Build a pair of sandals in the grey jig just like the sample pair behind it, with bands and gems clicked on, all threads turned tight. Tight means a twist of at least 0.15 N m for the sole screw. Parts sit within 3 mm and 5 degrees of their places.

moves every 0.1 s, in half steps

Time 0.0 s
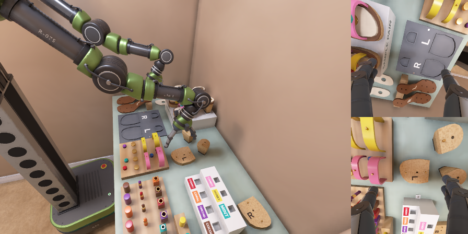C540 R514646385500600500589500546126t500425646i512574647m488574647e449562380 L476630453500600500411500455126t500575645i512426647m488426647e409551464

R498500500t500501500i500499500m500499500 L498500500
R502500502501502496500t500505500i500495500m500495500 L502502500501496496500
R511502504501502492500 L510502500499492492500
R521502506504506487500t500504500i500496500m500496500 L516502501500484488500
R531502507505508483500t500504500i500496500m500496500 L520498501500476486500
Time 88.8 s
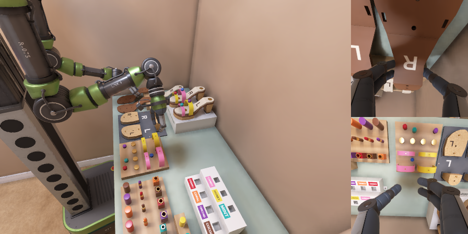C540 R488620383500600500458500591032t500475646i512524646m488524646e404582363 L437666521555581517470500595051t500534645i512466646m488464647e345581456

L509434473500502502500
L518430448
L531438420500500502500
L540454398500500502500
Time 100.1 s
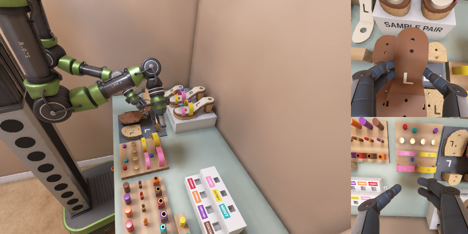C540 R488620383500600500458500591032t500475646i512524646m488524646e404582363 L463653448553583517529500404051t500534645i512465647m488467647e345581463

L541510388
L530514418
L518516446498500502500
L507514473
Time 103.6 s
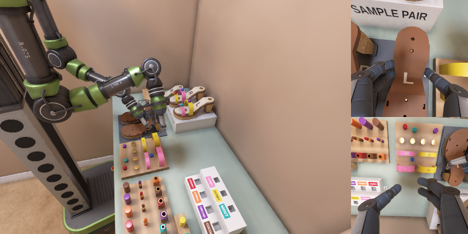C540 R488620383500600500458500591032t500475646i512524646m488524646e404582363 L468663434550585517531501405058t500538645i512462646m488464647e359582462

L500500500t500505500i500495500m500494500
Li500498500
Lt500502501i500499500m500498500
hold
L498498500
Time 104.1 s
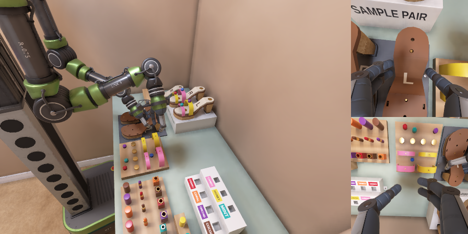C540 R488620383500600500458500591032t500475646i512524646m488524646e404582363 L468663434550585517531501405066t500542646i512459647m488459647e359582462

L491488496
L481476492500502500500
L473472479501506506500
L467472461501514516500t500495500i500505500m500505500
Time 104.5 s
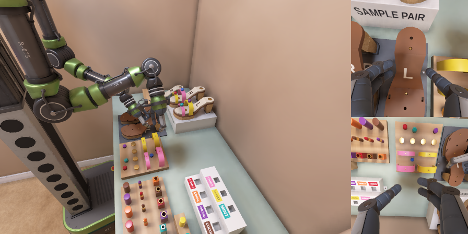C540 R488620383500600500458500591032t500475646i512524646m488524646e404582363 L466659432549586516529502404066t500542646i512459647m488460647e356582463

L462478432502526533500t500488500i500512500m500512500
L457484406503540549500t500488500i500512500m500512500
L453492383501550561500t500488500i500512500m500511500
L450500375498556565500t500495499i500504500m500504500
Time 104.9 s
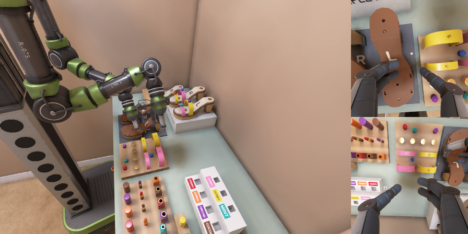C540 R488620383500600500458500591032t500475646i512524646m488524646e404582363 L458657417528596509507508401039t500528646i512473647m488472647e362582461

L450514379492556562500t500486496i500510498m500511498
L457524394490550553500t500495499i500503499m500503499
L469532427491536539500t500489497i500509498m500509498
L481534458t500505502i500498501m500498501
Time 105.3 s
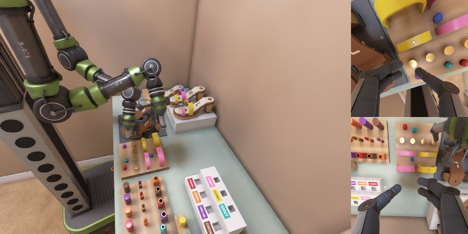C540 R488621383500600500458500591032t500475646i512524646m488524646e404582363 L452661401502600502480502402022t500518643i512479645m488480645e378579453

L489526482496510511500m500497501
hold
hold
hold
L500504500
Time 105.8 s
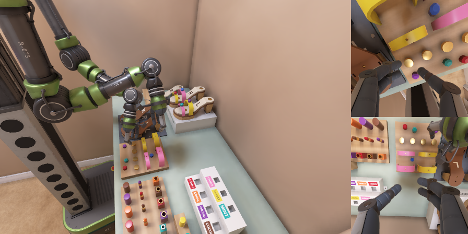C540 R488620383500600500458500591032t500475646i512524646m488524646e404582363 L451663400499600500477500403032t500525646i512476646m488476646e382578451

L500514502498498498500
L500526502
L498538502
L498544502
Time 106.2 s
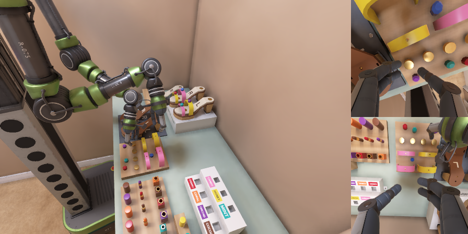C540 R488620383500600500458500591032t500475646i512524646m488524646e404582363 L451666400500600500478500402033t500525646i512476646m488476646e382578451

L498542500
L500534500
hold
hold
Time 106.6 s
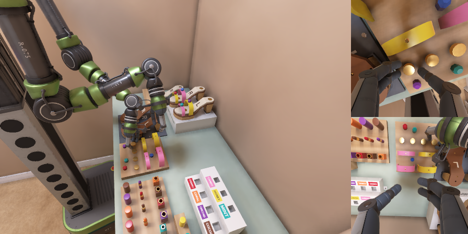C540 R488621383500600500458500591032t500475646i512524646m488524646e404582363 L451672400500600500478500402033t500525646i512476646m488476646e385577449

hold
Lt500496500i500504500m500504500
Lt500488500i500512500m500512500
L498502500t500488500
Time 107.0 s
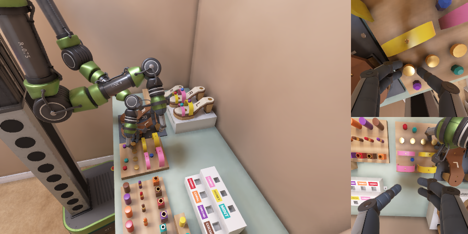C540 R488620383500600500458500591032t500475646i512524646m488524646e404582363 L451672400500600500478500402024t500521646i512480647m488480647e385577449

Lt500498500i500501500m500501500
Lt500495497i500503498m500504498
Lt500489494i500508496m500508496
Lt500486494i500511496m500511496
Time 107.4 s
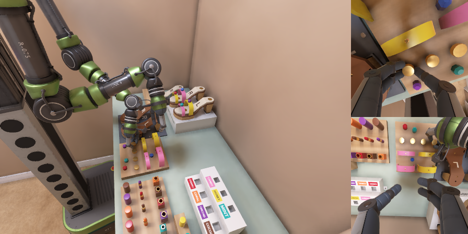C540 R488621383500600500458500591032t500475646i512524646m488524646e404582363 L451672400500600500478500402016t500516645i512483646m488483646e385577449

hold
Lm500511496
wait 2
L498486502
L498470502
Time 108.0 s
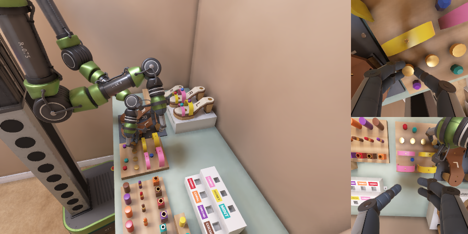C540 R488621383500600500458500591032t500475646i512524646m488524646e404582363 L451671400500600500478500402015t500516644i512484646m488483646e385577449

L497454506
L495444515500496500500
L485444546502488500500
L477446579502480500500
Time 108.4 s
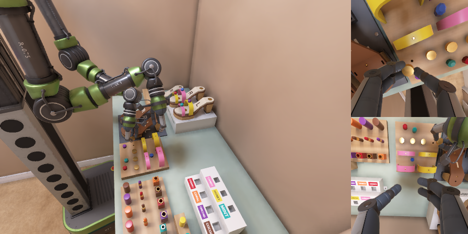C540 R488621383500600500458500591032t500475646i512524646m488524646e404582363 L450662404500600500481500402015t500516644i512484646m488483646e380579452

L467462612502472500500
L463476633504466501500
L459490643504462501500
L460498647504460501500
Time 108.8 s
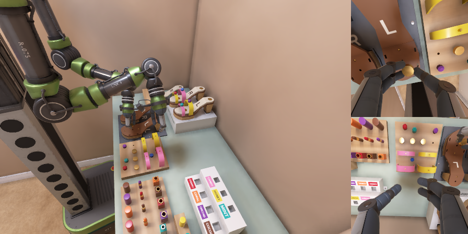C540 R488620383500600500458500591032t500475646i512524646m488524646e404582363 L444658424500600501500501400015t500516644i512484646m488483646e365582460

L460502647504460501500
L460504645506462499500
L462508637506464499500
L465512622506468499500
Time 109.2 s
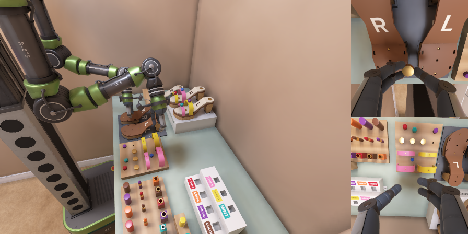C540 R488620383500600500458500591032t500475646i512524646m488524646e404582363 L438658447500600503521503402015t500516644i512484646m488483646e352582463

L472518592504476501500
L483520560502484500500
L492518531
hold
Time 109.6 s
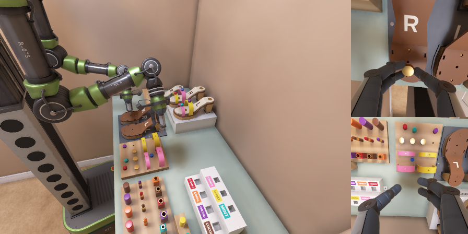C540 R488620383500600500458500591032t500475646i512524646m488524646e404582363 L436661457499600503530503405015t500516644i512484646m488483646e349582462

hold
hold
L498502500502500500500
hold
hold
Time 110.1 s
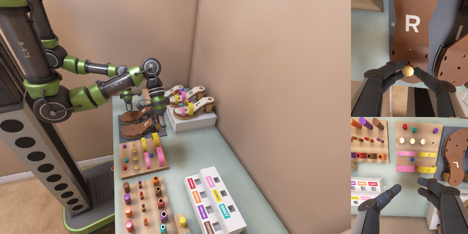C540 R488620383500600500458500591032t500475646i512524646m488524646e404582363 L435661457499600504530504405015t500516644i512484646m488483646e349582462

hold
L498504500
L500508500
L500512500
L502516500
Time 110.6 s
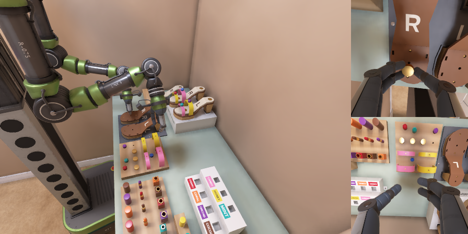C540 R488620383500600500458500591032t500475646i512524646m488524646e404582363 L435662457499600504530504405015t500516644i512484646m488483646e349582462

L500516502
L500516502
L500516500
L500518500
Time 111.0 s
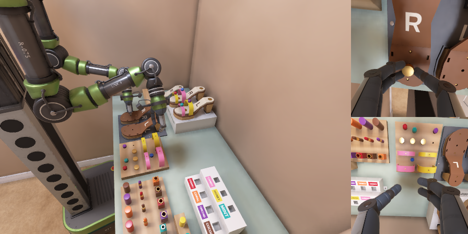C540 R488620383500600500458500591032t500475646i512524646m488524646e404582363 L436664458499600504530504405015t500516644i512484646m488483646e350582462

L500518500t500489496i500511496m500512495
L500518500
L500516500
L500516500
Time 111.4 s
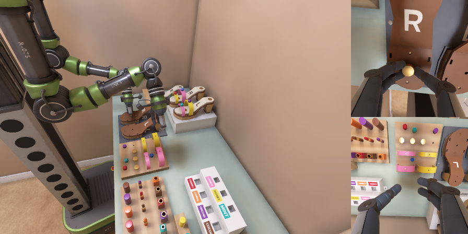C540 R488620383500600500458500591032t500475646i512524646m488524646e404582363 L436667458499600504530504405015t500516644i512484646m488484646e351582462

L498514500
L498512500
L498506500
hold
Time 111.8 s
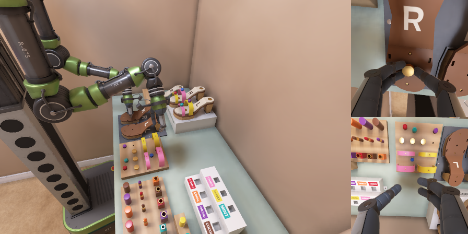C540 R488620383500600500458500591032t500475646i512524646m488524646e404582363 L436668458499600504530504405015t500516644i512484646m488484646e351582462

hold
R490512500500496500500 Lt500493498i500506498m500507498
R479526502500488500500 Lt500499500i500501500m500501500
R460548505500478500500 Lt500501500i500499500m500499500
R444566508500470500500 Lt500503500i500498500m500498500
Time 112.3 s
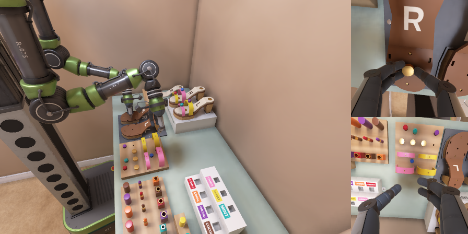C540 R485624383500600500453500588032t500475646i512524646m488524646e401582361 L436668458499600504530504405017t500517645i512483646m488482646e351582462

R429584511500462500500 Lt500504500i500497500m500497500
R419594511500458500500 L498502500t500503500
R414600512500454500500 L498490500t500503500
R412602512500452498500 L498476500500498500500m500500499
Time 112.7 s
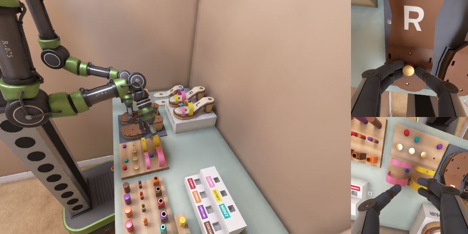C540 R474637385500600500435500576032t500475646i512524646m488524646e389579353 L436668458499600504530504405023t500520644i512480646m488480646e351582462

R414604512502452498500 L494464501500492498500t500502501
R417602511502454500500 L487460504500484498500t500502501i500499500m500499500
R425596510502460500500 L471458513498464498500
R435586508502466500500 L453458522498444498500i500499500m500498501
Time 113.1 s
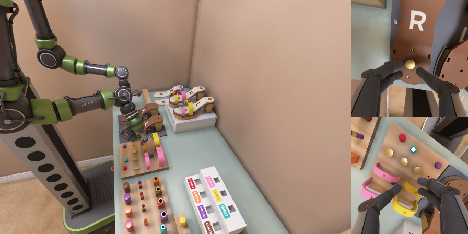C540 R460654387500600500418500557032t500475646i512524646m488524646e383576343 L434662458499600504537504407026t500522645i512479646m488479646e346581461

R454568506502476500500 L437456531496424497500t500501500i500499500
R473550503502486500500 L428454537496412497500
R487530502500492500500 L422454538496406497500
L424458539496406497500
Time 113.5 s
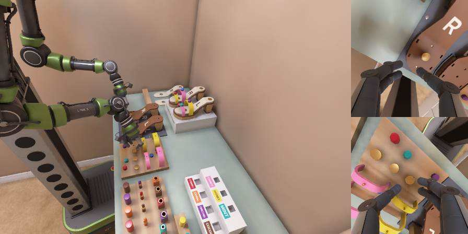C540 R455663388500600500412500548032t500475646i512524646m488524646e383575339 L423654464499600502574502432027t500523645i512478646m488478646e329578456

L431464534498416498500
R500502500500500500500 L443470530498428498500
L459478521500448498500
L473486513500466500500
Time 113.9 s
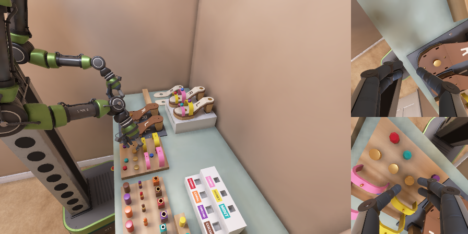C540 R454663388500600500412500547032t500475646i512524646m488524646e383575339 L413649469500600500595500469028t500523645i512478646m488478646e317572451

L486494508500482500500
hold
hold
hold
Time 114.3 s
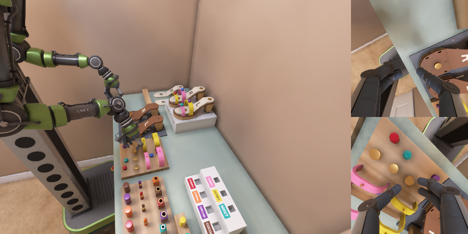C540 R454663388500600500412500547032t500475646i512524646m488524646e383575339 L412648470500600500597500477028t500523645i512478646m488478646e315571450

hold
hold
R500504500
hold
R502504500
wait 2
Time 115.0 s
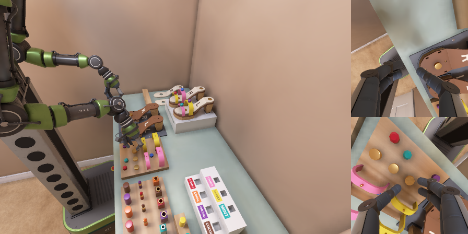C540 R455663388500600500412500547032t500475646i512524646m488524646e383575339 L412648470500600500597500477028t500523645i512478646m488478646e315571450

hold
R500512502
R500524502
R502538502
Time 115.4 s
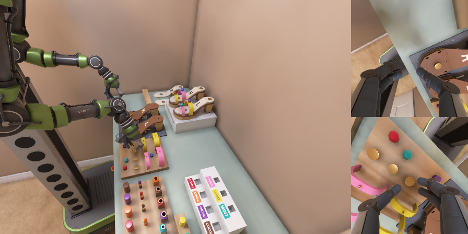C540 R455665388500600500412500547032t500475646i512524646m488524646e384575340 L412648470500600500597500477028t500523645i512478646m488478646e315571450

R502544502
R500540500
R498532500
R500520500
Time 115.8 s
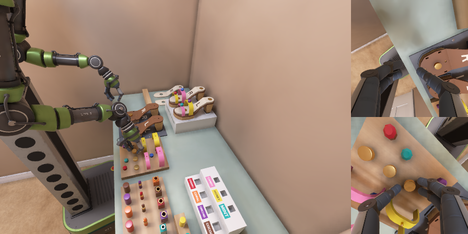C540 R455671388500600500412500547032t500475646i512524646m488524646e386576342 L412648470500600500597500477028t500523645i512478646m488478646e315571450

R500510500
hold
Rt500504500i500496500m500497500
Rt500512500i500488500m500489500
Rt500512500
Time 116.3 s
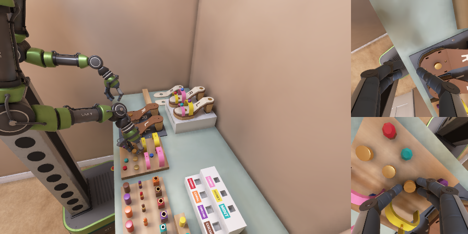C540 R455672388500600500412500547024t500479646i512520647m488521646e386576342 L412648470500600500597500477028t500523645i512478646m488478646e315571450

Rt500506500i500495500m500490500
Rt500502499m500500499
Rt500508496i500494497m500497498
Rt500514494i500490496m500493497
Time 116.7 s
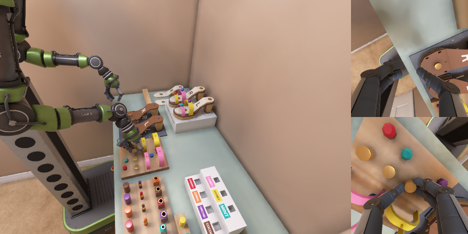C540 R455672388500600500412500547017t500483646i512517647m488517646e386576342 L412648470500600500597500477028t500523645i512478646m488478646e315571450

Rt500516493i500487495m500489496
hold
Rt500514494m500489496
hold
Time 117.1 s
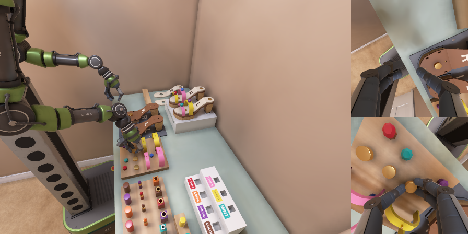C540 R455672388500600500412500547015t500485645i512517647m488517646e386576342 L412648470500600500597500477028t500523645i512478646m488478646e315571450

hold
R500488500
R500472500
R500454500
R500440502
